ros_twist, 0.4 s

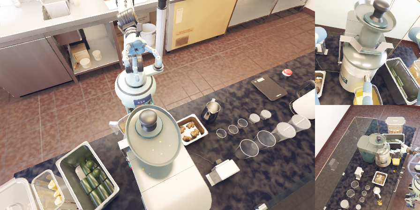R 341 -61 541, 95 -16 -27, -22 -95 -22, 128, tips 0 -72 147, 63 36 147, -63 36 147. Camera 790 -197 967, -52 23 -83, 42 91 -1

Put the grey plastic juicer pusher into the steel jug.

twist: {linear: {x: 0.100, y: -0.014, z: 0.042}, angular: {x: 0.53, y: -0.40, z: -0.15}}
gripper: {position: 0.102}
thumb: {thumb_x: 0.000, thumb_y: 0.018, thumb_z: -0.001}
index: {index_x: -0.031, index_y: -0.018, index_z: 0.000}
middle: {middle_x: 0.031, middle_y: -0.018, middle_z: 0.000}
